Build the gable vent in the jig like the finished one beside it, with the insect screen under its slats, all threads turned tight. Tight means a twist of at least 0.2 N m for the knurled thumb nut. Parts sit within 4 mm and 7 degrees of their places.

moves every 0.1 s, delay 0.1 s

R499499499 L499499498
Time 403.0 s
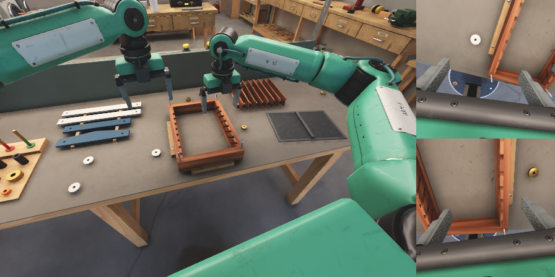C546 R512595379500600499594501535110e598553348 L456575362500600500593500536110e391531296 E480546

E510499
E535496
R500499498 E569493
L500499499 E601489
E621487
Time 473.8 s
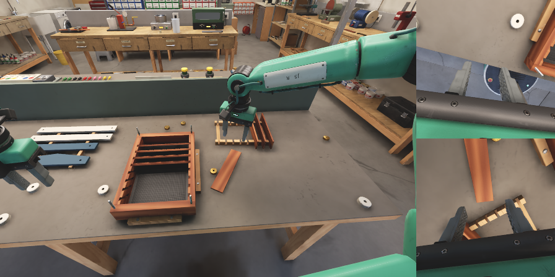C542 R525609369500600500409500541062e602520329 L394592311500600500598500518045e339551237 E490542

R501554494500502501500e499535512
R501536496e499529509
R501520497e501521505
R500506499e499511503
hold
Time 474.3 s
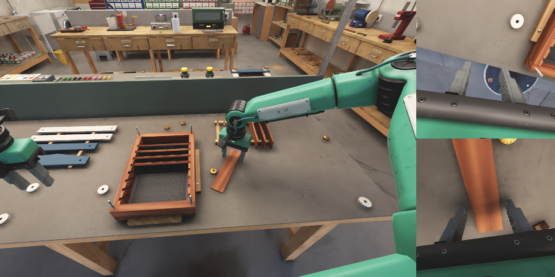C542 R525633366500600500410500544062e602536334 L394592311500600500598500518045e339551237 E490542

R501499499
hold
R501499499500500500460
R501499499500500500460
R500499499500500500460
R501499499500500500490
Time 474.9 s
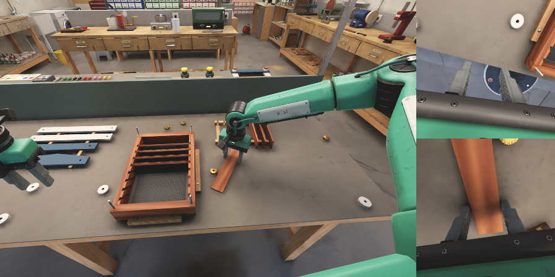C542 R525633366500600500410500544045e602537334 L394592311500600500598500518045e339551237 E490542

R501497499500500500490 L505497500500500499495
R501482499500500500490 L524486504501500493500
R499465499501499501500 L545474509503500487495
R492450498501497504500 L556467511503500483500
R482445497501494508500 L558466511503500482496
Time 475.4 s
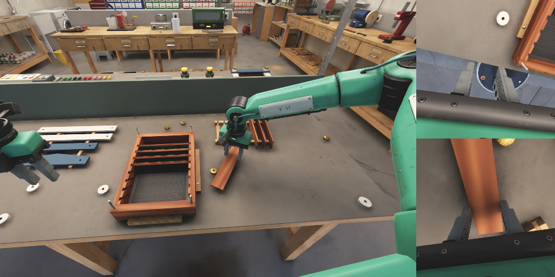C542 R525626366500600501410500543045e604533332 L403587313509600502598490518035e340549241 E490542

R467446495502488515500 L558466511503500482500e508488527
R456451493502484521500 L557466511504500482495
R451453492503482524500e504504499 L557466512504500482500
R449453492503481525500e501507502 L557466512503500481500
R448452491503481526500e497511505 L556466512503500482500
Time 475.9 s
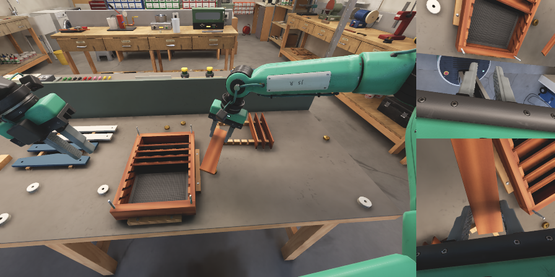C542 R507599364472596501407472523045e607529329 L433570320540591508590459517026e344544256 E490542

R447452491503481526500 L556465511504500482500
R448451490503481526500 L557464511504500482500
R452453490503482524500 L553467510503500482500
R470470493502489516500 L533479507502500488500
R489489497 L513492502
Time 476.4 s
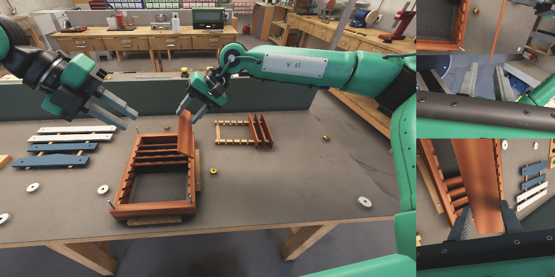C542 R480574359434575490426434491045e603536333 L461552326566574512573433513026e352541271 E490542

R499498499
R501499498500500500500 L500499498
L501502500
L511517504e504504508
L522533508e509506516
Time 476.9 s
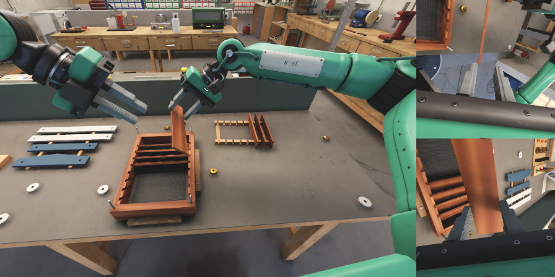C542 R478572359431571488430430488045e603538334 L465551327570571513569429513026e353542273 E490542

L526537509501499500500
R501499500 L525532508
L520523505
L516518502
L512512501
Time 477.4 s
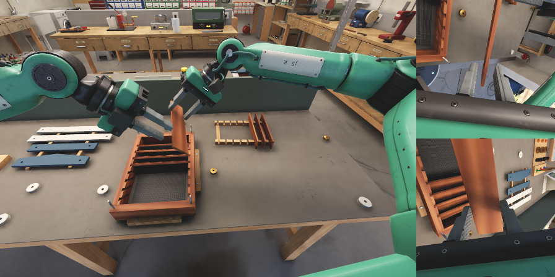C542 R478572359431571488430430488045e603538334 L476567331570570514569429513026e357545281 E490542

L509508500
L505504500
hold
hold
hold
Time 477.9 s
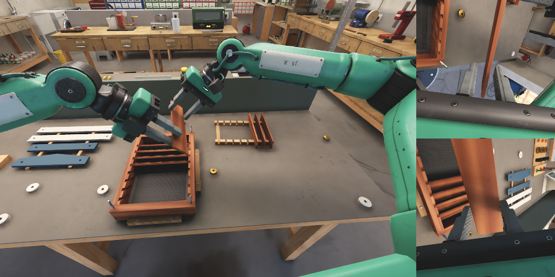C542 R478572359431571488430430488045e603538334 L480571332570570514569429513026e360546284 E490542

L500499499500500500474
hold
hold
hold
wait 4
R500499499500500500517
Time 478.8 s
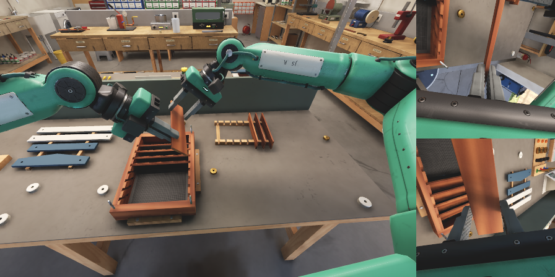C542 R478572359431571488430430488045e602538334 L480571332570570514569429512005e360546284 E490542

hold
hold
hold
R507493499 L501499498
R519481501
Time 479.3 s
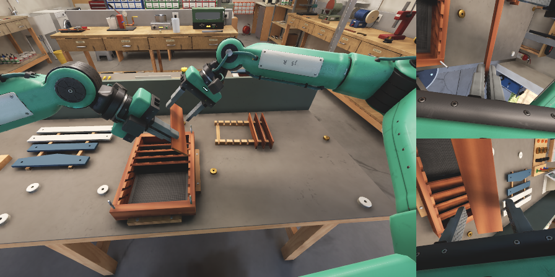C542 R477572359431571488430430488062e602538334 L480571332570570514569429513005e360546284 E490542

R530474504501500499500
R537476505501500496500
R545484507502500489500
R555493509503500482500e515480485
R562499510504500477500
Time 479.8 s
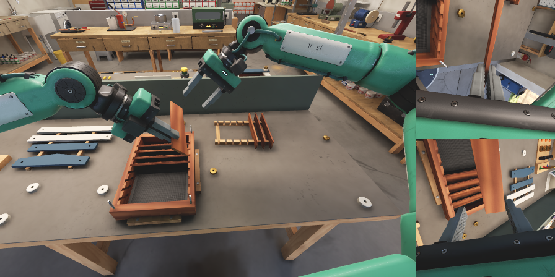C542 R493562362436576489425435487062e611534328 L480571332570570514569429513005e359546284 E490542

R566501510504500475500
R567502510504500474500
R567502510504500474500
R568501511505501474500e508485488
R568500511505501474500e507486488
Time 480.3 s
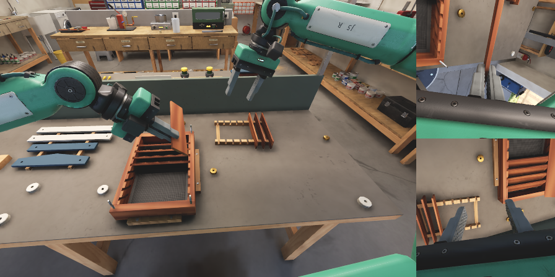C542 R526563367473596495405472483062e618525320 L480570332570570514569429513005e359546284 E490542

R553499508503500479500
R527499503501500488500
hold
hold
R500499499
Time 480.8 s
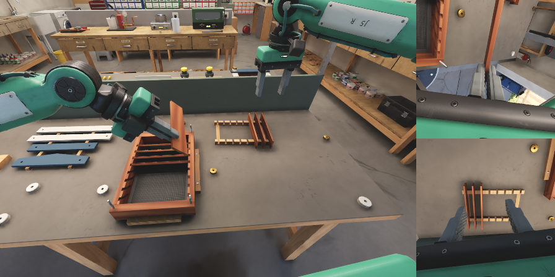C542 R547563371500600500401500483062e621521316 L480570332570570514569429513005e359546284 E490542

L500499496500510500500
L501499492500529501500
L500499490500543501500e521520527
Re498500502 L499499488500550500500e530517533
L497499487500551499500e535512535
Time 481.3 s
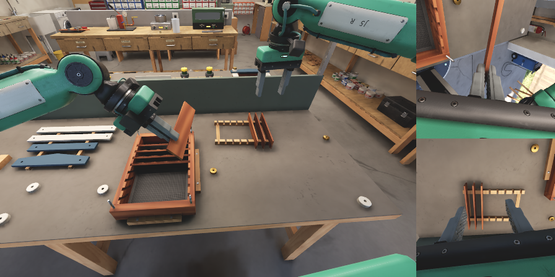C542 R547563371501600500401501483062e621521317 L480570330569571489570430488005e364552290 E490542

R500499498 L496499487500551500500
L494499488501551500500
L493500490501552500500
L492500492501550501500e548489529
L492500493501545501500e541466521
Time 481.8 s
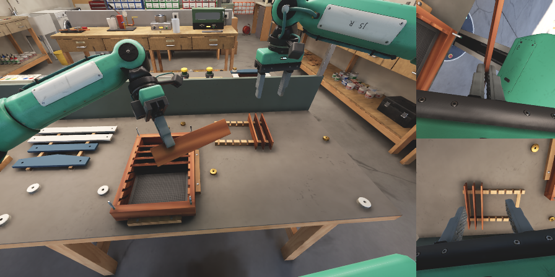C542 R547564371501600500401501483062e621521316 L477571324534570438532429437005e385557308 E490542

L492499495501542501500e534435509
L492499496501542500500e540410500
L491499498501543500500e549405491
L490499500501545500500e555417486
L490500501501548500500e552438484
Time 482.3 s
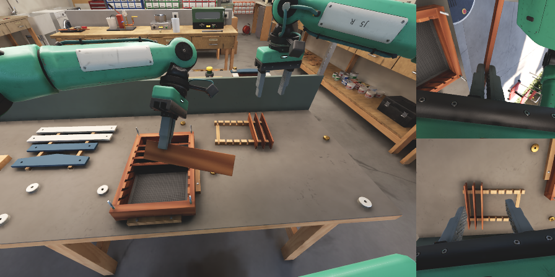C542 R547563371501600500401501483062e621521316 L473571322478571433478429433005e406522311 E490542

L490499502501550500500e549447480
L491499503501551500500e547448473
L493499504500551500500e540452469
L496499504500551500500e525464472
L497500505499551500500e504479480
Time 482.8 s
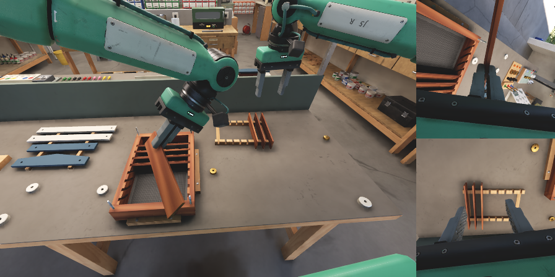C542 R547563371501600500401500483062e620521316 L469571324433570475434429475005e431492298 E490542

L499501506499551499500e488488487
L500504506499551499500e478493491
L502507504499551500500e472497493
L504513502500546500500e469505499
L505519502500540500500e468514507
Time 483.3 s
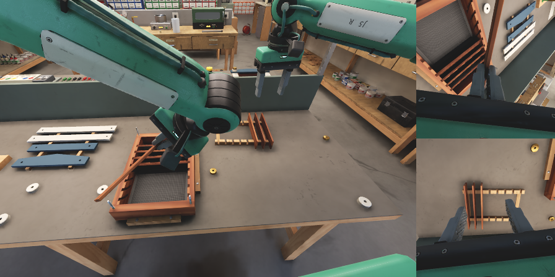C542 R547563371501600500401501483062e620521317 L470572327440571538441429538005e425484290 E490542

L504525502499535500500
L504531501499533500500
L504534500500532500500
L504534499500532500500
L503534500500526499500
